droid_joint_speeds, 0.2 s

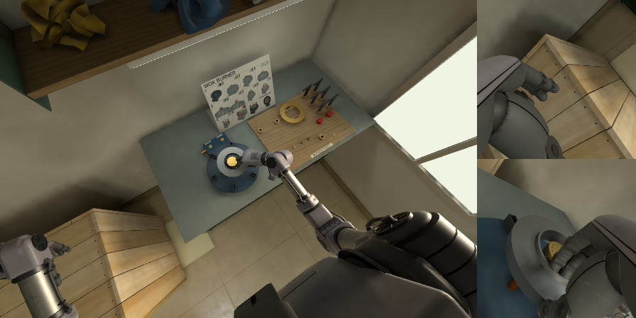R joints -8 9 99 50 -54 -62, 442 -208 114, 26 14 -95, 64 72 28, 28, tips 15 23 124, 22 67 125, 5 66 125, -12 43 56, -28 40 51. L joints 12 37 99 23 -105 0, 410 524 292, -54 21 -81, -84 -13 52, 96, tips 15 12 123, 26 -105 124, 5 -106 125, -16 -106 122, -40 -102 103. Torso joints 786. Base. Camera 208 -29 943, 31 -19 -93, -53 -85 0

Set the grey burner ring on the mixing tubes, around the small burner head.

[0.02, -0.02, -0.05, -0.02, 0.01, -0.03, 0.86, -0.005, 0.004, -0.001, 0.000, 0.000, 0.000, 0.000, 0.000, 0.000, 0.000, 0.000, 0.000, 0.000, 0.000, 0.000, 0.00, 0.00, 0.00, 0.00, 0.00, 0.00, 0.00, 0.000, 0.000, 0.000, 0.000, 0.000, 0.000, 0.000, 0.000, 0.000, 0.000, 0.000, 0.000, 0.000, 0.000, 0.000, 0.000, 0.000, 0.000, 0.00]
